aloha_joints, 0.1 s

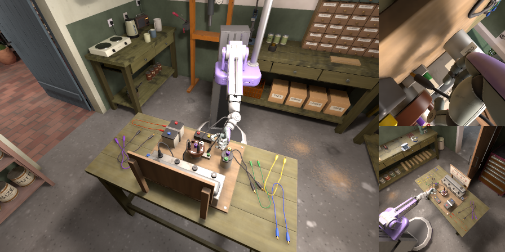R joints 0 63 19 -117 -29 24, 678 -124 923, 47 -88 -4, 84 46 -28, 11, tips 17 26 104, 17 69 105, 6 36 87, -9 31 78, -19 32 71. Torso joints 706. Base. Camera 1339 -176 1762, -69 -9 -72, -11 99 -2
[-0.004, 1.097, 0.019, -2.047, -0.502, 0.427, 0.12, 0.017, 0.026, 0.104, 0.017, 0.069, 0.105, 0.006, 0.036, 0.087, -0.009, 0.031, 0.078, -0.019, 0.032, 0.071, 0.706, 0.000, 0.000, 0.000]

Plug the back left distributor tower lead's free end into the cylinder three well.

[0.051, 1.091, 0.027, -2.220, -0.397, 0.636, 0.12, 0.017, 0.026, 0.104, 0.017, 0.069, 0.106, 0.006, 0.036, 0.087, -0.008, 0.031, 0.077, -0.018, 0.032, 0.071, 0.706, 0.000, 0.000, 0.000]
